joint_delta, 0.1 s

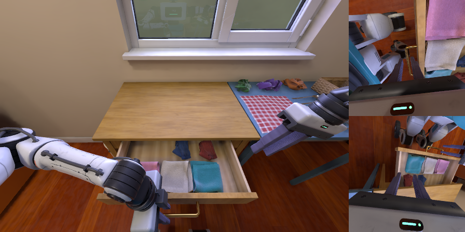R joints 126 82 -120 123 -68 80 -141, 347 -281 942, 0 33 -94, 0 94 33, 42. L joints 67 32 -97 138 64 -75 17, 204 28 783, -11 -26 -96, 99 -1 -11, 27. Torso joints 318. Base. Head 0 45. Camera 151 0 1290, 71 0 -71, 0 -100 0

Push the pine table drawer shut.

L487494489488480507499500 B500500500
